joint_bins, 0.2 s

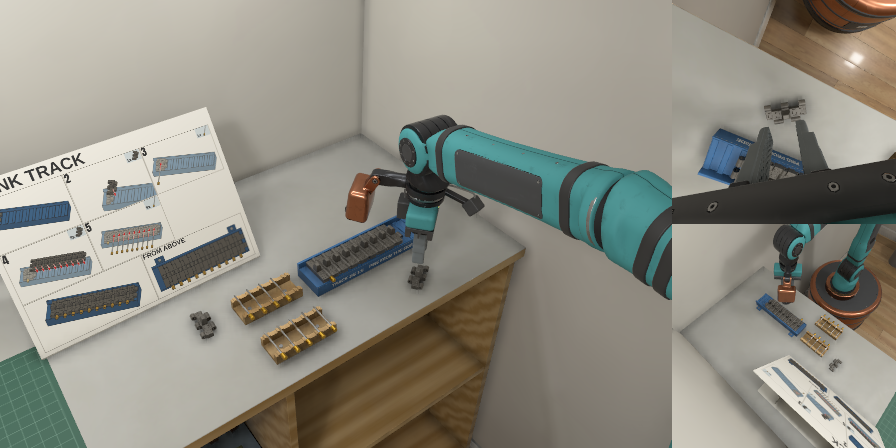R joints -9 0 107 0 73 -48, 637 89 70, 0 0 -100, -83 55 0, 28. Camera -109 496 824, 73 -24 -64, -32 -95 0

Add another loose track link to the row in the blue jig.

128 128 128 128 128 128 65
